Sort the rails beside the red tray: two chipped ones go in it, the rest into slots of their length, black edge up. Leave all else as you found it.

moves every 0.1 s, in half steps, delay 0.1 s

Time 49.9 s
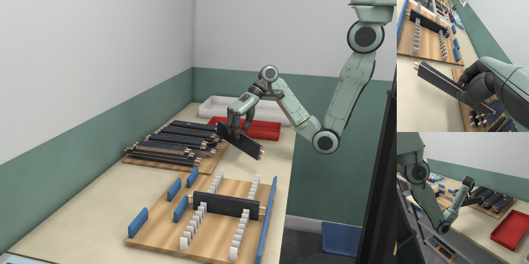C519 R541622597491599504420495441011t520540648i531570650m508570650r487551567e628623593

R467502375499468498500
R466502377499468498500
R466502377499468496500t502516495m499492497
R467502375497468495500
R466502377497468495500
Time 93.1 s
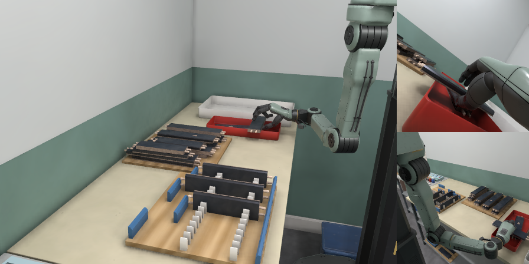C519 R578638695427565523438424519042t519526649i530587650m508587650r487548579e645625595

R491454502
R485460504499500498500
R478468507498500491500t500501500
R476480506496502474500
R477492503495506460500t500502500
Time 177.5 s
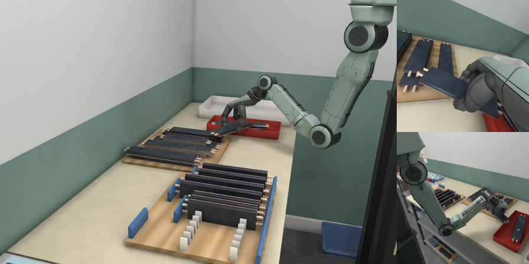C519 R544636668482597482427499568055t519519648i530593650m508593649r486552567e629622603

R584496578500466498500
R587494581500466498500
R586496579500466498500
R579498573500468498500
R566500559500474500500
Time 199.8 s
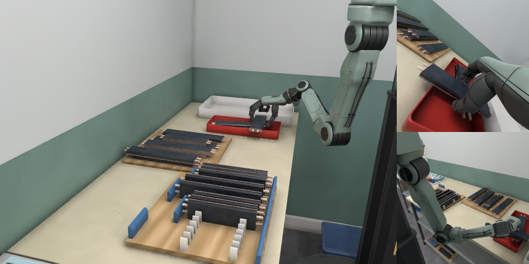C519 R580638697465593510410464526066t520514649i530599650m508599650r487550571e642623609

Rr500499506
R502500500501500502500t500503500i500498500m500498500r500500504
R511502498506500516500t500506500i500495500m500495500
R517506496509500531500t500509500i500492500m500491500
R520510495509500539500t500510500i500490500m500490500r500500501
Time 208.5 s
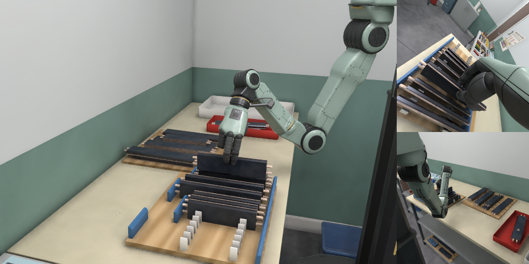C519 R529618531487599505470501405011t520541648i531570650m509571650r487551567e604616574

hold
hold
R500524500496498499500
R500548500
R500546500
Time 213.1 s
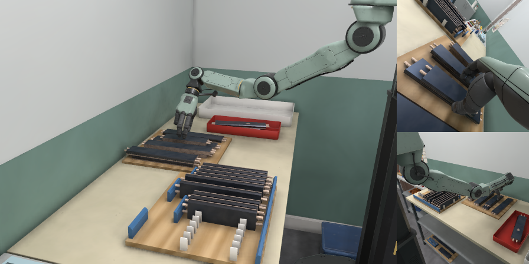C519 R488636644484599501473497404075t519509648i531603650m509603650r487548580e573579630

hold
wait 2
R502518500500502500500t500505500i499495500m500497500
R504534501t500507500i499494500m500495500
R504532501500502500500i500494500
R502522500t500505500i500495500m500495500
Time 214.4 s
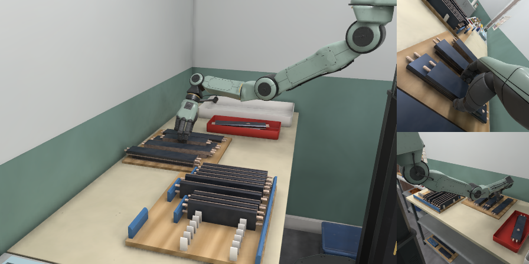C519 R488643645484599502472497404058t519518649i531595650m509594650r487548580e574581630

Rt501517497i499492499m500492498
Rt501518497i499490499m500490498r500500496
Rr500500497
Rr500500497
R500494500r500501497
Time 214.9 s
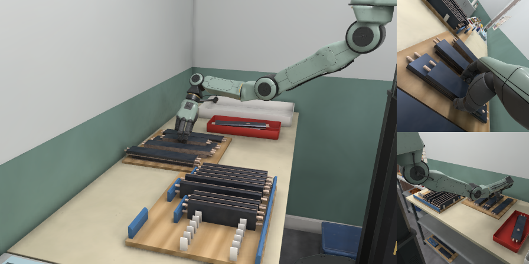C519 R488643645484599502472497404055t519520648i530593650m508594649r487548574e574581630

R502488500
R511484505500506500500r500501497
R522484512500512500500
R536486521500518500500r500501497
R548490530500524500500
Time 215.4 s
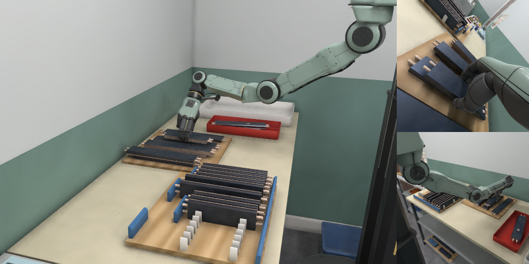C519 R491640646484599502467497406055t520520648i530593650m508594649r487550570e577585629

R559494537500530500500
R570494542500534500500r500501499
R577494546500538498500
R588492552500544498500
R599492559500548500500
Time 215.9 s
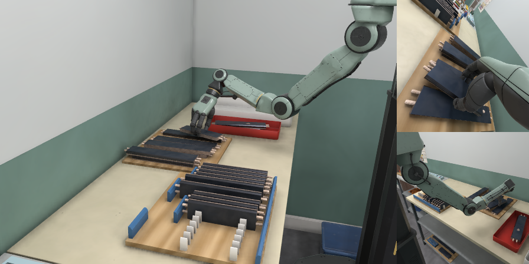C519 R508638657486599507441497420055t520520648i530593650m508594649r487551567e595601627

R604492562500552500500
R606494565499554498500
R608494565499554498500
R606494565500554498500
R605494567502554499500
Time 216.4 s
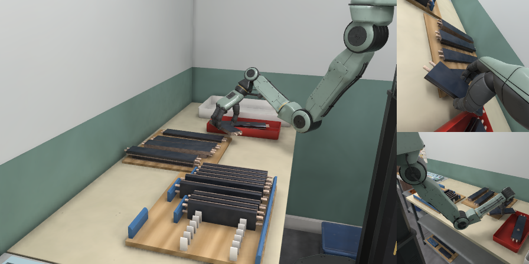C519 R538636674491599512409497458055t520520648i530593650m508594649r487551567e617614622

R605496567502552499500
R603498566500552498500
R600498563500552498500
R587500556500544498500
R569504546500534498500
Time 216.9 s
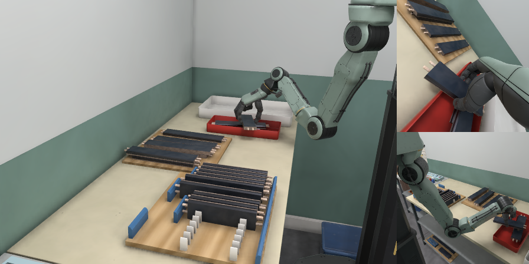C519 R567635692498599515400497508055t520520648i530593650m508594649r487551567e631619617

R546510530500524498500
R524514518502514499500
R510514509
R501514502
R498508500500500498500
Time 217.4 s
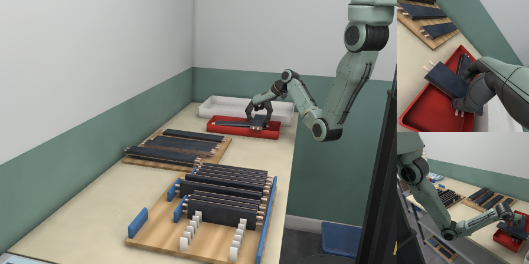C519 R579638699501599516404497528055t520520648i530593650m508594649r487551567e635620615

hold
R500500500
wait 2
Rt500516498i500492499m500492499
R500502500t500507500i500496500m500496500
R500500500495498503500t500499500i499500500m500500499
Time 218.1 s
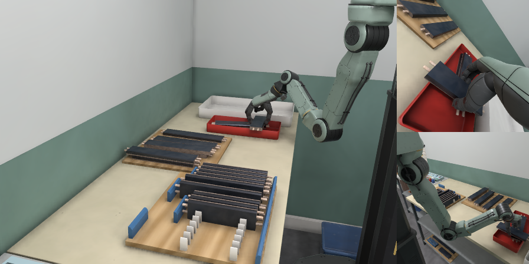C519 R579639700502599516404497528055t519519648i531593650m508594650r487551567e635620615

R502498500492498508500i500501500m500501500
R504496499495500521500i500501500
R509496496500500533500t501500500i500501500m500501500
R513498491502498542500t500499500i500502500m500502500
R514498491502498542500t500496500i500504500m500504500
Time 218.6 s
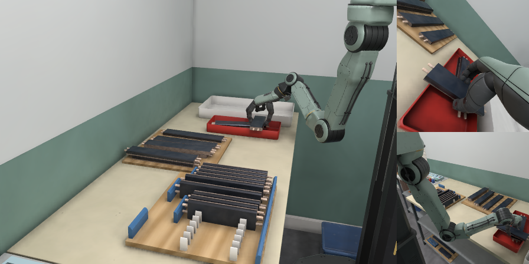C519 R579638699487598512405484527059t519517648i531595650m508595650r487551567e638621613

R511500497502498527500m500503500r500499503
Ri500502500r500499506
Rr500499506
Rr500499507
R500500498500500502500t500503500i500498500m500498500r500498507
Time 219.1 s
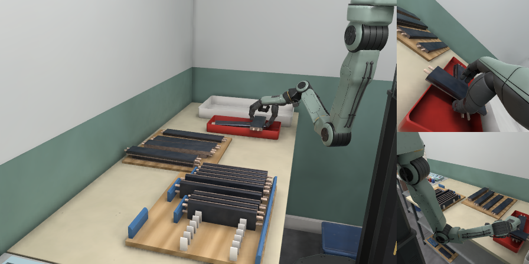C519 R580638698466593513410464525066t519514648i531599650m508599650r487550572e642623607

R507504496500498516500t500506500i500495500m500495500
R514508491502494533500t500509500i500492500m500492500
R518512492507496541500t500510500i500494500m500490500
R518512494509500539500m500497500r500500499
R512514495510500535500t500498500r500500501
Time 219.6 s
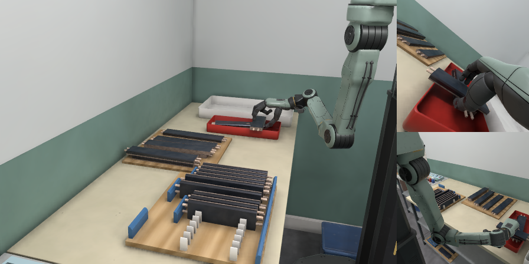C519 R582639697447584514419446522050t519522649i531591650m508591650r487548579e644624603

R504516499509500531500t500499500i500496500m500498500
R495514503506500524500t500503500i500498500m500497500r500500501
R491510504504500517500t501516497i499493499m499493498r500501497
R489504503502500509500t500501500i500498500m500499500r500500499
R489496503t500503500i500497500m500497500
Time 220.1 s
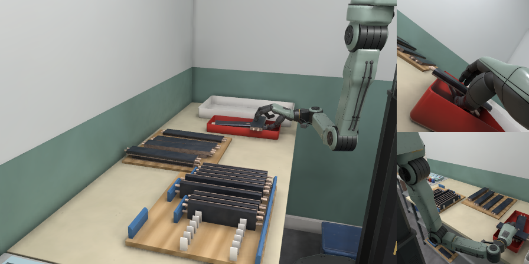C519 R581641697427566520437424517040t520528648i530587650m508586649r487548579e646624599

R491478502500500500500t500493501i501502500m500502501r500500502
R494460501r500500501
R494452501
R491454502
R485460503499500498500
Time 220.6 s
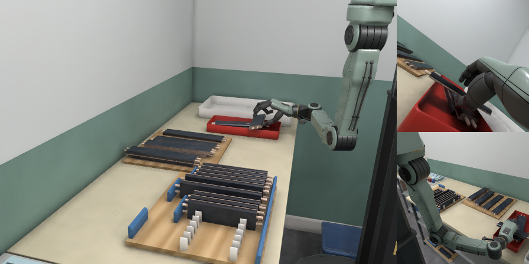C519 R579634697426565520438424517043t520525648i531587650m508587650r487548580e645624600

R478468505498500491500
R476482506494500474500t500501500
R476492506488500456500
R476496506486500449500
R474498506487500445500
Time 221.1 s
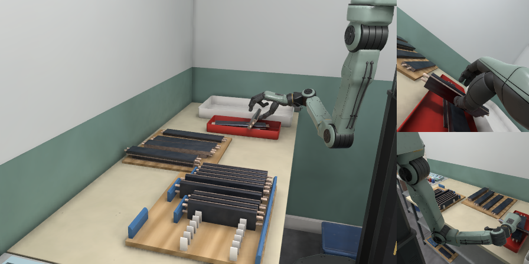C519 R575628699437576517427435520043t520525648i531587650m508587650r487548580e643623606

R471500507485500443500
R469502509484500440500
R469504509485500443500
R478502507491500461500
R487500503495500480500
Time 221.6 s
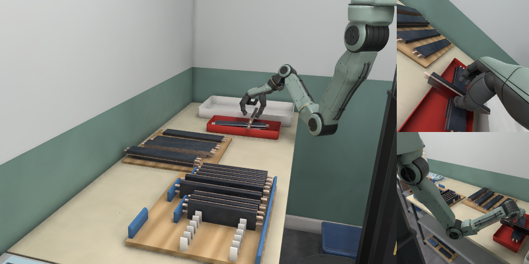C519 R568629700491600502404490526042t520525648i531587650m508587650r487548580e631616625

R496498501498500491500
hold
hold
hold
hold
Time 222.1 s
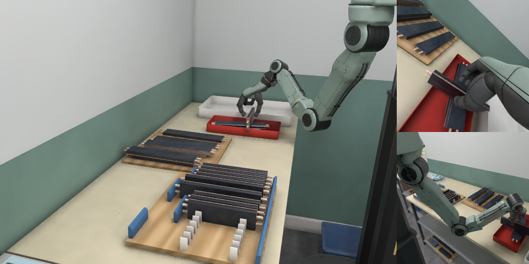C519 R567629701501600500404501526042t520525648i531587650m508587650r487548580e627614629

hold
R509496504t500503500i500498500m500497500
R517496508501500502500t500506500i500494500m500493500
R513496507t500509500i500491500m500491500
Rt500510500i500489500m500489500
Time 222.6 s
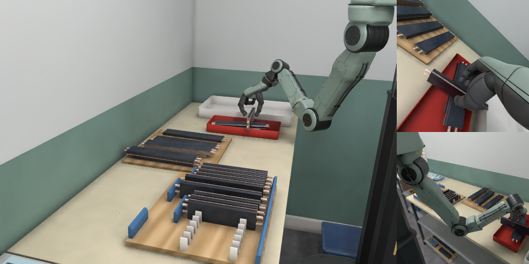C519 R569629702500600500404500526037t520528648i531585650m508584650r487548580e628614629

Rt500510500i500489500m500489500
Rt500509500i500491500m500495500
Rt499502500i500496500m500495500
Rt500502499m500497499
Rt501514495i498493497m500491496r500500497
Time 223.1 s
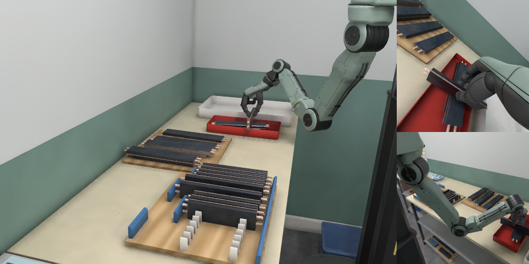C519 R569629702499600500404499526014t520539649i531572650m508572650r487548580e628614629

Rt503525491i497489496m499488494r500500496
R500500500t503525491i498489496
R500498500i498488496m499488494r500500496
R500494500
R500488498t502523492r500500497
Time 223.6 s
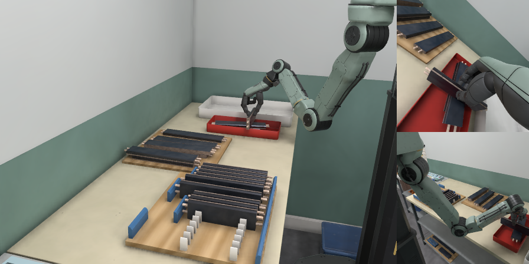C519 R569629702500600500404499526010t520541648i530571650m508570649r487548575e628614629

R497486489t502522492i498489496m499488495r500501497
R494486474500498500500t502521492m499489495r500501497
R490486450500496500500t502521493r500501497
R483488426500494500500t502520493i499490496r500501497
R476492404498490500500m500490496
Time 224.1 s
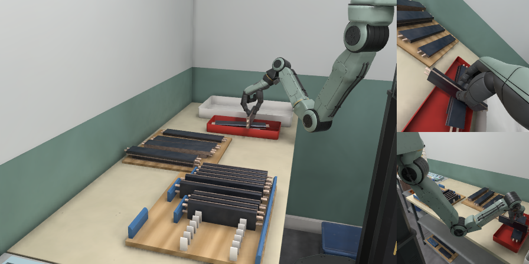C519 R568625696499600501403499525010t520541648i530571650m508570649r487549570e628615627

R474494389498488500500t502519494i499490497r500501498
R474496380500488500500r500502499
R472496378500486500500
R472494378498484500500
R472494380498484500500t501517494i498492497m499491496
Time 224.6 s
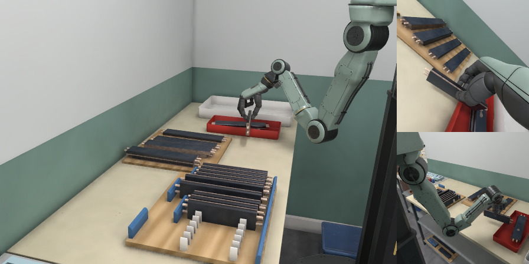C519 R561624666500600502401499514011t520541648i531570650m508570650r487552567e629621610

R472494380498484500500t501516495
R472494378496484499500m499492496
R472492378496482501500i499492497
R472492378498480501500
R470492379498480501500
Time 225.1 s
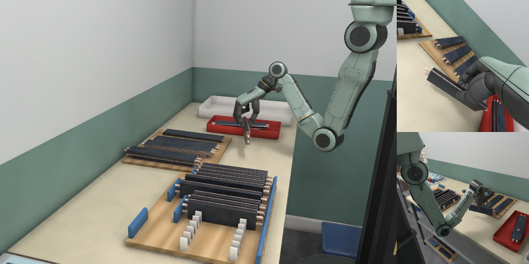C519 R553622632500600501400500499011t520540648i530571650m508570650r487552567e631624597

R470492379498480501500
R472490378498478500500
R472490378498476500500
R470492377498476501500
R470492379498476501500
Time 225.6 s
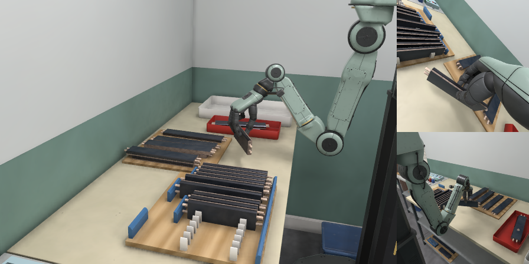C519 R545620598500600501402501479011t520540648i530571650m508570650r487552567e630624590

R470492377498474501500
R470494377498474501500
R470496377498474500500
R470498377498472500500
R470498377498470501500
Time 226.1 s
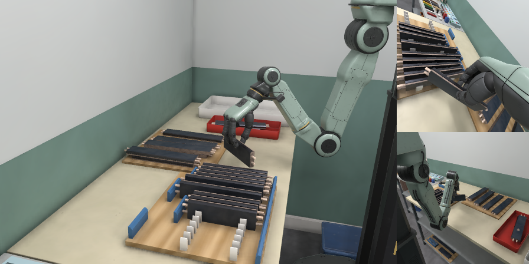C519 R538618568500600501409500458011t520540648i530571650m508570650r487552567e622622584

R470500377496470501500
R470500379496470501500
R468498377498470501500
R468498377498468501500
R471498376498466501500
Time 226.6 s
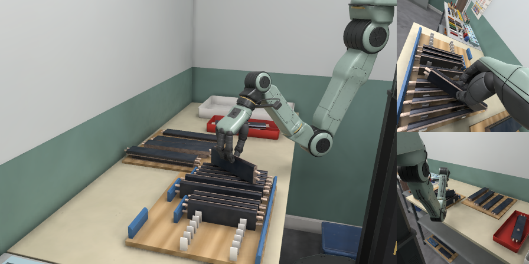C519 R529618531500600501426501433011t520540648i530571650m508570650r487552567e609618574

R470498377498466501500
R470498377498466501500
R470498379498466501500
R471496384498466501500
R476496397498468501500
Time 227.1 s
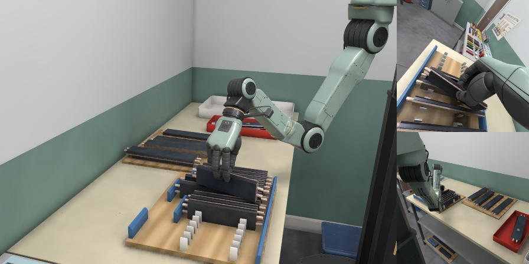C519 R521619497500600501452501412011t520540648i530571650m508570650r487552567e595608559

R479496417498474501500
R485496443498482501500t500517494
R490496465498490501500
R494496484498496501500
R499498498m500491496
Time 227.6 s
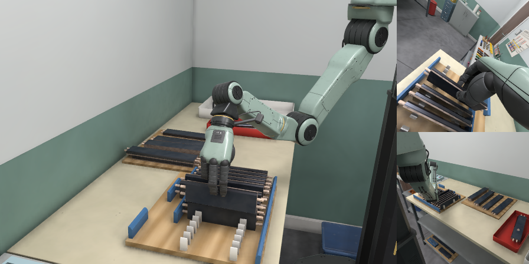C519 R516618477500600501471501404011t519541648i530571650m508570650r487552567e586597548

Rt501518494
Ri499491497
R500498500498500500500m499490496
hold
hold
